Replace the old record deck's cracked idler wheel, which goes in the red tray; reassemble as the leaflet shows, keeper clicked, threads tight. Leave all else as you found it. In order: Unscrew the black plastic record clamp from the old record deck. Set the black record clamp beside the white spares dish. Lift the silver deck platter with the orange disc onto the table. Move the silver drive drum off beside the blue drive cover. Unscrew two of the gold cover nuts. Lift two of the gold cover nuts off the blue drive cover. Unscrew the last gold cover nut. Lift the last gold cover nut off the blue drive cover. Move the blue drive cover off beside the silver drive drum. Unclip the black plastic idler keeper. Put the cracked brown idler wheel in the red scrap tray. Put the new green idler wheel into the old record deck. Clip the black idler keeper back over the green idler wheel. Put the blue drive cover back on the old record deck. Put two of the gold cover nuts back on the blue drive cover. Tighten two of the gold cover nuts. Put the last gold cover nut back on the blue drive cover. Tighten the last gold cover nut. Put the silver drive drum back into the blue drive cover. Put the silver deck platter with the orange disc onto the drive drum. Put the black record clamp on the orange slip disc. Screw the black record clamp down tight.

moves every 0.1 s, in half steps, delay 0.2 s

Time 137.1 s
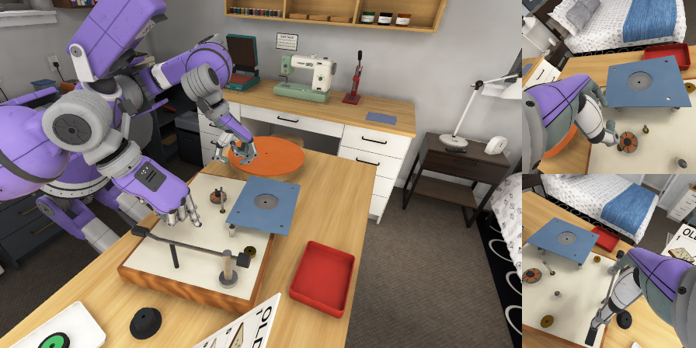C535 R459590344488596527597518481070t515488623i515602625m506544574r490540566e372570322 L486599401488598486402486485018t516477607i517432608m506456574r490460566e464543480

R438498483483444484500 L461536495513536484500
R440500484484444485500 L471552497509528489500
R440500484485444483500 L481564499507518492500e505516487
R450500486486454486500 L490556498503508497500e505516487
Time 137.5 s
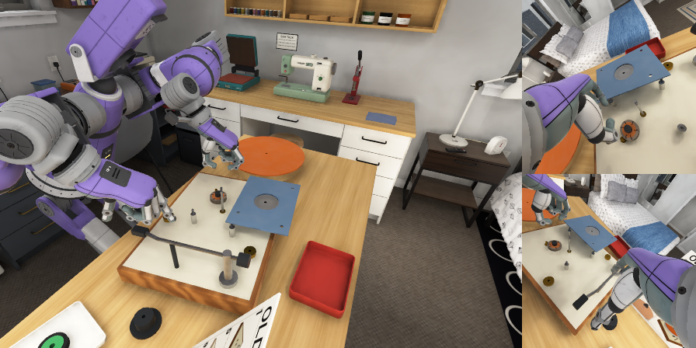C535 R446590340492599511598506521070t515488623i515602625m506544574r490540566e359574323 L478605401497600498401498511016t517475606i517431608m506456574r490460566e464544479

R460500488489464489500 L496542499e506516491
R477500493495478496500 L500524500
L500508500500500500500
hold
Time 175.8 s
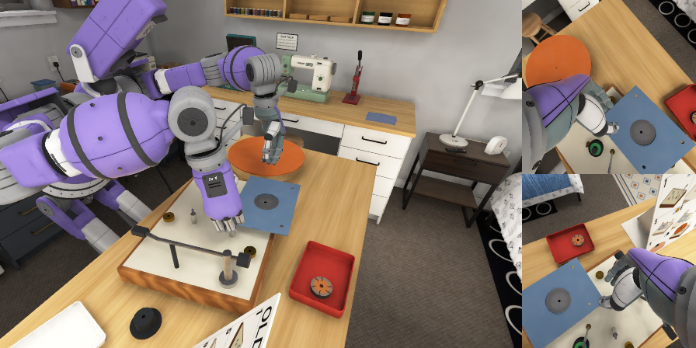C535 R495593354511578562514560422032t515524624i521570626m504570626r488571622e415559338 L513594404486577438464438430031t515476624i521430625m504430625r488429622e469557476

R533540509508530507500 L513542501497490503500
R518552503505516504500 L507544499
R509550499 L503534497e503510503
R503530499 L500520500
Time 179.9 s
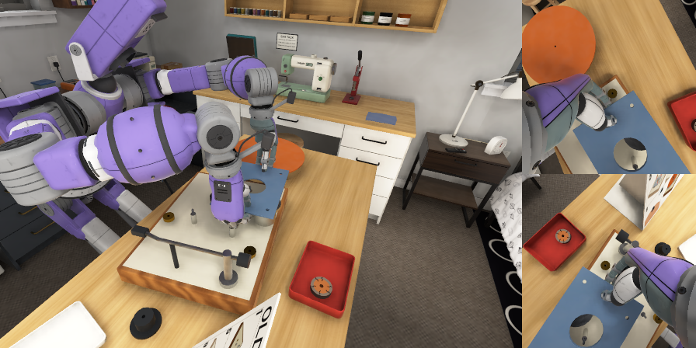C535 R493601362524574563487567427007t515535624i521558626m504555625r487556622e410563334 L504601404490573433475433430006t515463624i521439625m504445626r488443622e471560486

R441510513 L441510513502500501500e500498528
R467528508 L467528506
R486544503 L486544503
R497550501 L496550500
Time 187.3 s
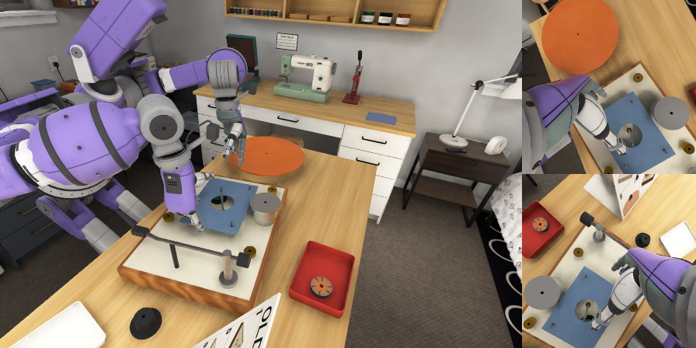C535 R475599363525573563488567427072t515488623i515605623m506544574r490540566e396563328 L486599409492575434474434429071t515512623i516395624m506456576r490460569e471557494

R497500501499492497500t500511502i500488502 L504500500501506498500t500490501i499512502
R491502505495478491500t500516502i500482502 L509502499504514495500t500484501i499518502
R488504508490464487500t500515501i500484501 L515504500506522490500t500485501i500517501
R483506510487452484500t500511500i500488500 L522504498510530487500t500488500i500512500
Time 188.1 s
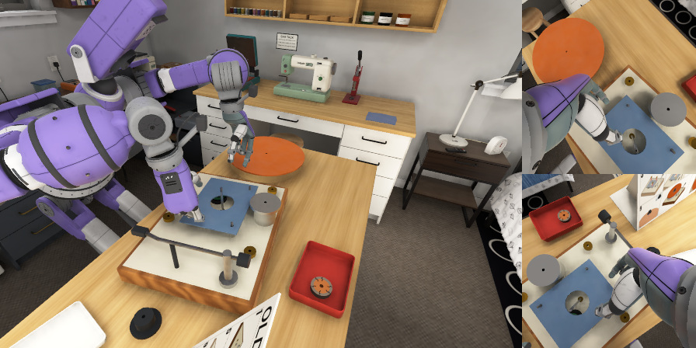C535 R470601366509577563527559424040t515509625i515584625m506544574r490540566e391566325 L491600409484581443450444435040t515491624i515415625m506456574r490460566e471557492

R480504511488444482500 L524506499509538482500t500502500i500497500e498492499
R481504514488444482500t500498500 L524504499509538482500t500499500r500501500
R480504513486446481500t501507499i501491499m500500499r500500499 L525504497510538485500m500500499
R480504513486444481500t500501500i499500500m500499500r501500500 L525504497511538483500
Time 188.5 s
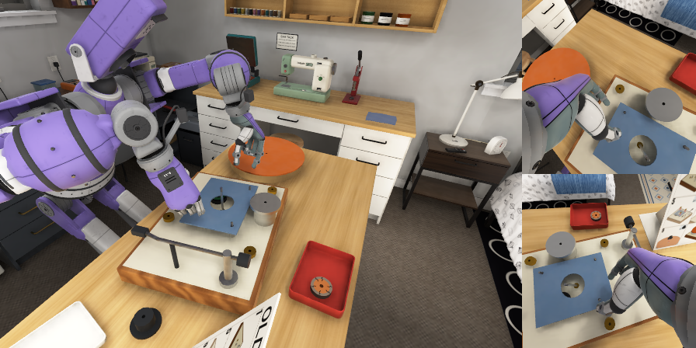C535 R465602368495583555564545438034t515513625i515579625m506544574r490540566e385568324 L496602409479587456426456449033t515486624i515420625m506456575r490459566e470556491

R479504515488444482500t500505500i500496500 L524506499511538483500
R479504515488444482500t500499500i500505500m500500501 L522506498509540482500
R480504513486446481500t500499500i500503500 L523506496509538482500
R477506514486444481500r499500500 L523506496511538483500
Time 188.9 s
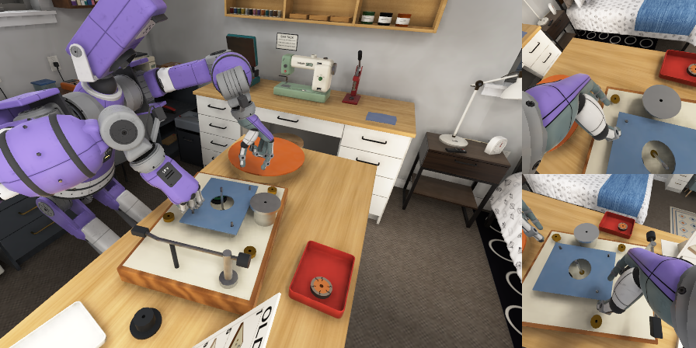C535 R460603371486590542589529466029t515516625i515576625m506543574r491540566e380571323 L502603409479593470409470470032t515486624i515420625m506456574r490460566e471557490

R477506514485444483500e477502499 L522506498511540483500e500496500
R477504514485442483500e481500499 L524506499511540483500
R477502514488444482500e477506497 L524504499509538484500
R477504514488444482500e479508498 L522506498509538484500
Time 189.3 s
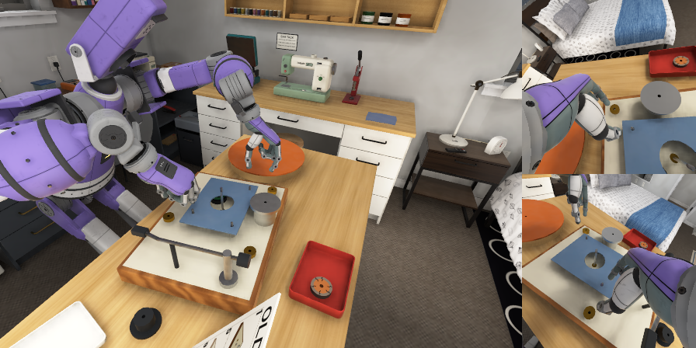C535 R456604373485596525599515504032t515514625i515579625m506544575r490540566e375571322 L507604409484597483401483497032t515486624i515420625m506456574r490460566e471556490

R475506514486444481500e483506500 L520508497511538483500
R474506516485444483500e485504500 L520508499511536483500
R475512514487446484500e487502501 L518518499508532486500
R478522513489450485500 L515534500507528488500
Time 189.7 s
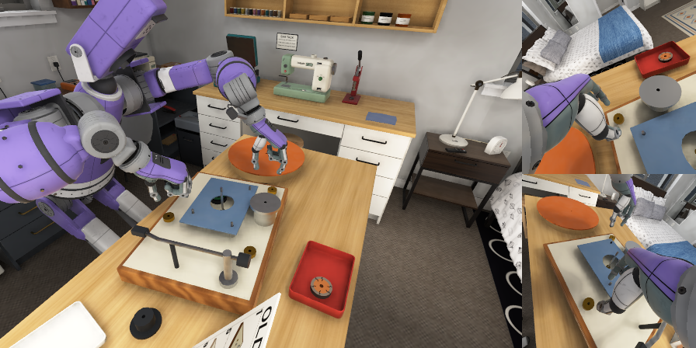C535 R451605376491599510590504543032t515514625i515579625m506544575r490540566e371573322 L512606409493600494403494524032t515486624i515420625m506456574r490460566e471558491

R484536508492462488500 L511544500506520491500
R490550504494478493500 L506542500501510496500
R496542500497490497500 L502530501
R499522502 L500514500500500500500
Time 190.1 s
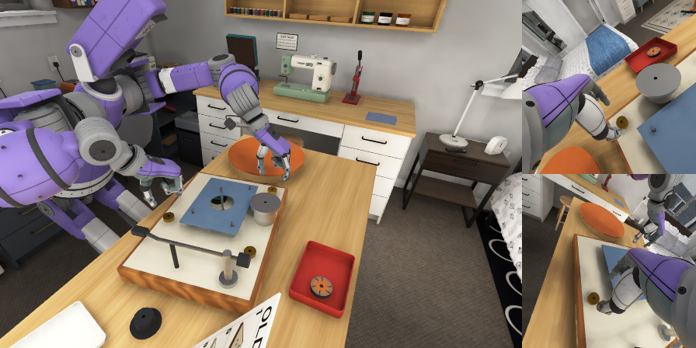C535 R447611378499600501572500569032t515514625i515579625m506544575r490540566e368575322 L515613409500600500409500541032t515486624i515420625m506456574r490460566e472562493

hold
R500500500
hold
R500510500 L500510500
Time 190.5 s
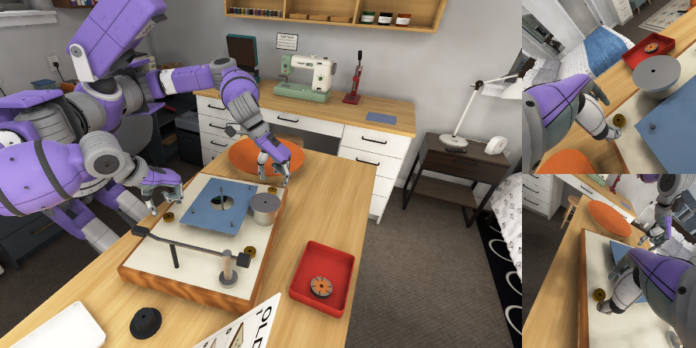C535 R446615378500600500570500571032t515514625i515579625m506544575r490540566e368575322 L515616409500600500409500541032t515486624i515420625m506456574r490460566e472563493

R500528500 L500528500
R498540499 L500540500
R498538499 L501538498
R500526500 L498526499
R500512500 L498512499
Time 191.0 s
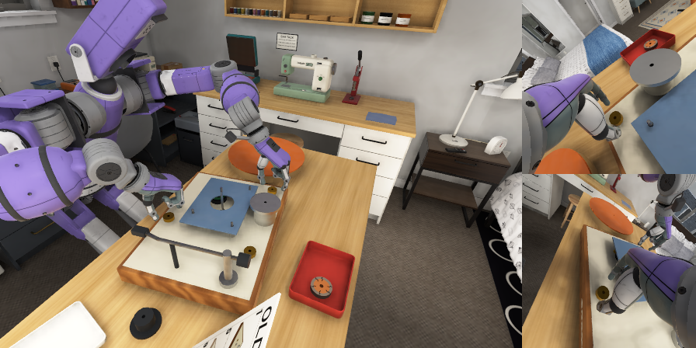C535 R446621378500600500570500571032t515514625i515579625m506544575r490540566e367577322 L515622409500600500409500541032t515486624i515420625m506456574r490460566e473567493

L500502500
hold
hold
Rt500506500i500495500 Lt500495500i500505500
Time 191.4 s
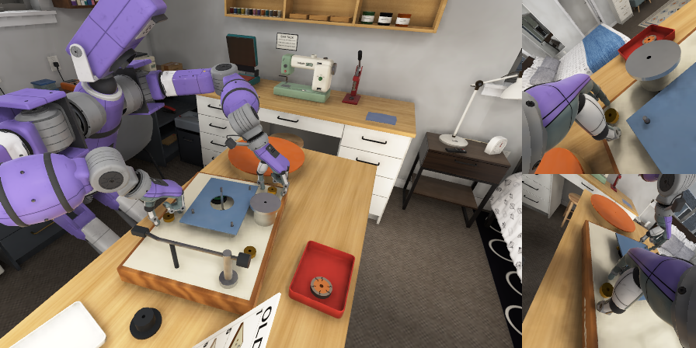C535 R446624378500600500570500571032t515514625i515579625m506544575r490540566e367577322 L515624409500600500409500541032t515486624i515420625m506456574r490460566e473568493

hold
Ri500495500
Rt500505500i500495500 Lt500496500i500504500
Rt500504500i500495500 Li500504500
Rt500504500i500495500 Lt500497500i500504500
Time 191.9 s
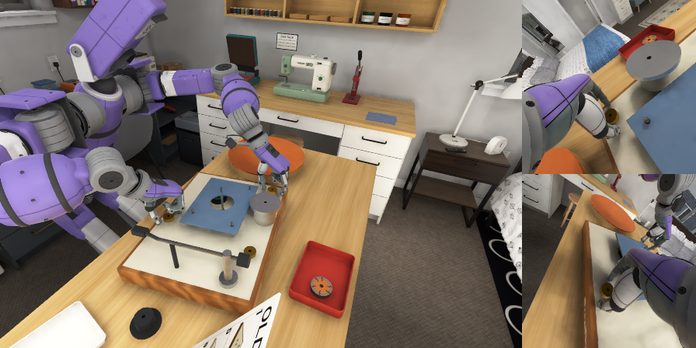C535 R446624378500600500570500571024t515520625i515574625m506543575r490540566e367577322 L515624409500600500409500541025t515481624i515425625m506456574r490460566e473568492

Rt500505500i500495500 Lt500496500i500504500
Rt500505500i500495500 Lt500496500i500504500
Rt500505500i500495500 Lt500496500
Rt500505500i500495500 Lt499496500i499504500
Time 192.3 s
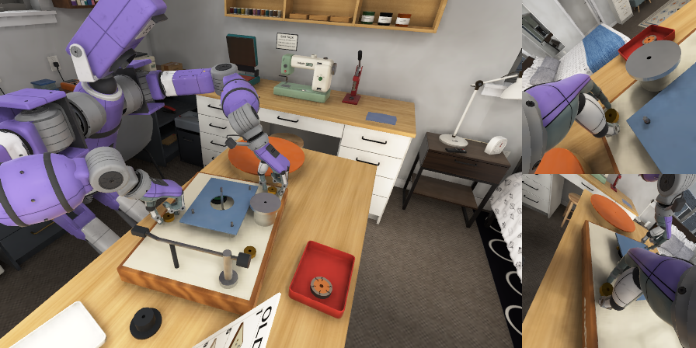C535 R446624378500600500570500571016t515525625i515568625m506543575r490540566e367577322 L515624409500600500409500541018t515477624i516430625m506456574r490460566e473568492

Rt500503499i500498499 Lt499496500i499504500
Rt500507498i501494498m500500498r500500499 Lt500496500i500504500
Rt500511497i501490497m500500497r500500497 Lt500499500i500501500
Rt501512497i502488497m500500497 Lt501495499i501505499m500500499r500500499
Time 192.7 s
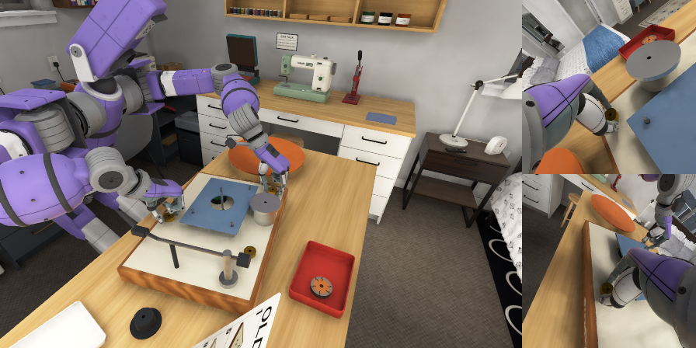C535 R446624378500600500570500571012t515527625i515566626m506544575r490540566e367577322 L515624409500600500409500541013t515473625i515433625m506457574r490460566e473568492

Rm500500497r500500497 Lt501490497i501509497m500500497r500500497
Rm500500497r500500497 Lt501489497i501511497
R500486500i501489497m500500497 L500486500m500500497r500500497
R500462500m500500497r500501497e500496500 L500460500t501489497i502511497m500500497r500500497e496474500
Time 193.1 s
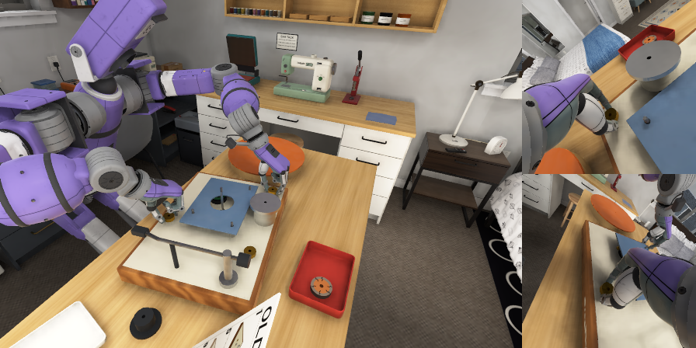C535 R446624378500600500570500571011t515528624i516565625m506544571r490540562e367577322 L515624409500600500409500541011t515472624i515435625m506456572r490460564e473568492

R504444500500502500500e506488500 L496442499m500500497e493464497
R509440499500506500500m500500497r500501497 L491440496m500500497r500500497
R523450496500514500500 L478450489
R541470495502524501500m500500497r500501498 L460472482m500500497r500499497
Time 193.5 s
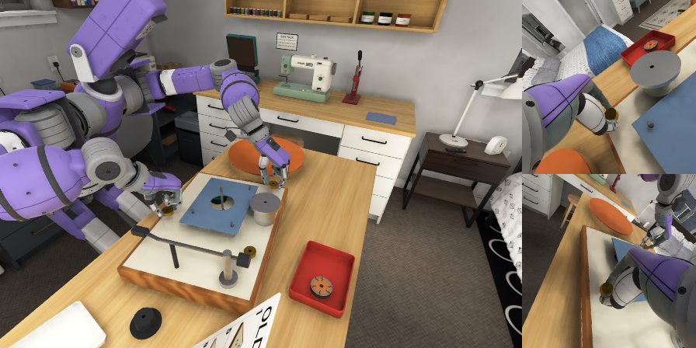C535 R447615378500600500571500570011t515528624i516565625m506544567r490541559e368575322 L515615409500600500409500541011t515471624i516435625m506456568r490460561e472562493

R556486495502532501500 L443488475
R565496494500538500500 L435496469m500500497r500499498
R557502493498534499500m500501498r500501499 L445502476e496488483
R538510496498522499500 L464510483
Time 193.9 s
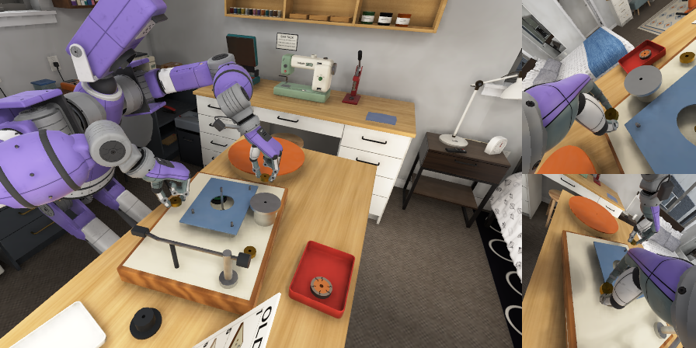C535 R456610377499600501583500555011t515528624i515565625m506544564r490542557e377573322 L505610405500600500409500541011t515471624i516435625m506456565r490459557e471559490

R518512499501512498500 L481510493m500499499r500498499
R504506500501504498500 L493506497
hold
L500500500
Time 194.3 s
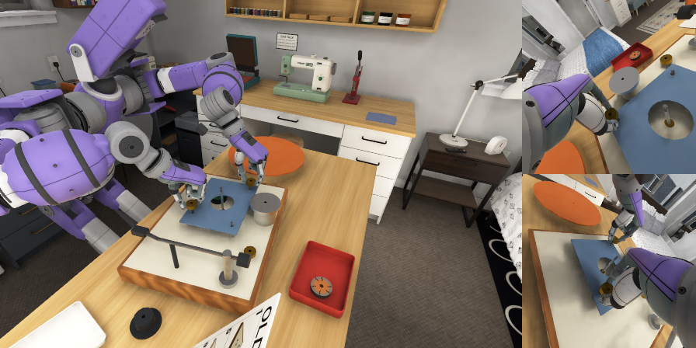C535 R463611376500600501591500542012t515528624i515565625m506545562r490543556e381573323 L498611402500600500409500541011t515471624i516435625m506456563r490458556e471558488

R500500500
hold
R498502499
R498504499 L500504500
R500508500 L500508500
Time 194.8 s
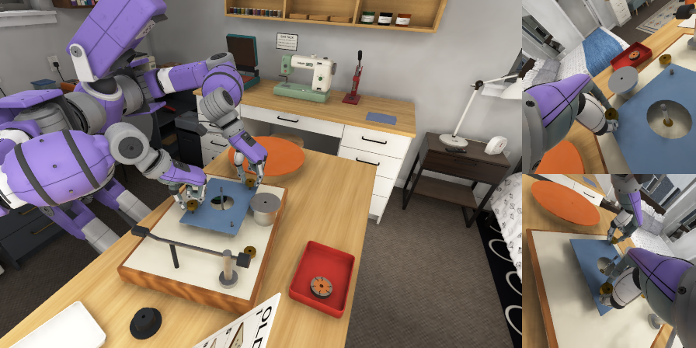C535 R463611376500600501590500543012t515528624i515565625m506545562r490543556e380573323 L498612402500600500409500541011t515471624i516435625m506455563r490457556e471558488

R500510500 L500510500
R500508500 L500508500
R500508500 L500508500
R500508500 L500510500
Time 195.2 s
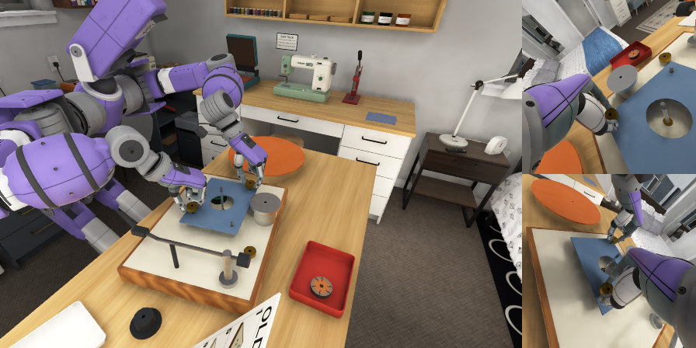C535 R463613376500600500590500543012t515528624i515565625m506545562r490543556e380574323 L498613402500600500409500541011t515471624i516435625m506455563r490457556e471559488

R500508500
hold
L500502500
hold
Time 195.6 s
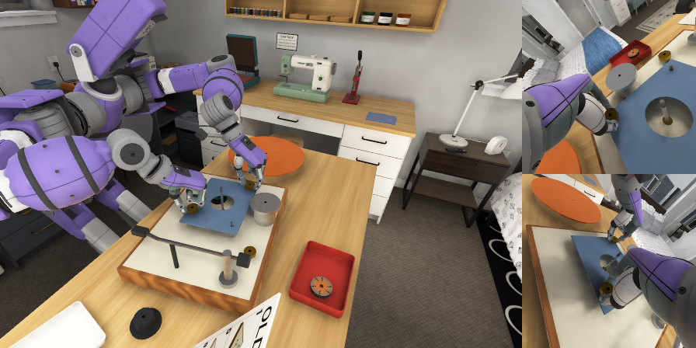C535 R463615376500600500590500543013t516527625i515566626m506545562r490543556e380574323 L498615402500600500409500541013t515473624i516434625m506455563r490457556e471560488

hold
Rt501506499i501494499 Lt501494499i501505499
Rt500499500i500499500 Lt500501500i500501500
Ri500501500 Li500499500
Rt500498500i500501500 Lt500502500i500498500
Rt500498500i500502500 Lt500502500i500498500
Rt500497500i500503500 Lt500503500i500497500
Rt500492500i500508500m500499504r500498504 Lt500508500i500492500m500501504r500501504
Rt500489500i500511500m500499506r500499505 Lt500510500i500490500m500502507r500501505
Rm500500507r500499505 Li499492500m500502507r500501505
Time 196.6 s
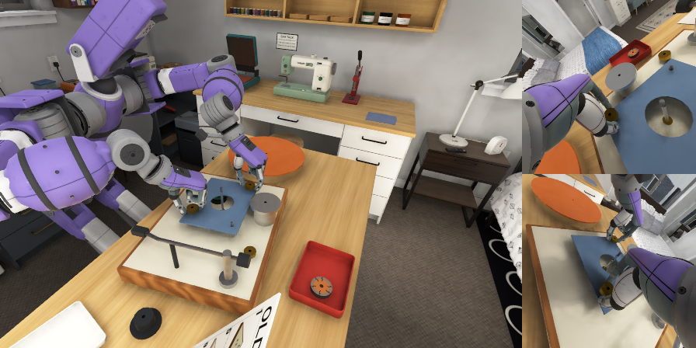C535 R463615376500600500590500543019t515523625i515571626m506544563r490543557e380574323 L498615402500600500409500541020t515477624i516429625m506456564r490457557e471560488

Rm500500506r500499505 Lt500505500m500500506r500501505
Rm500500505r500499505 Li500498500m500499504r500501505
Rm500500504r500499504 Li500499500m500499503r500501504
hold
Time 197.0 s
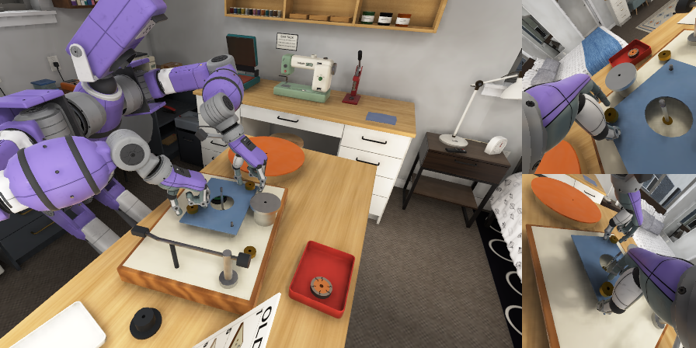C535 R463615376500600500590500543032t515515625i515579626m506544572r490541564e380574323 L498615402500600500409500541031t515485624i515421625m506457572r490459564e471560488

Rm500500501 Lm500500501
R485500509 L498500516
R462500524 L495500545
R456500519 L486500550
R465500495 L473500524e498492521
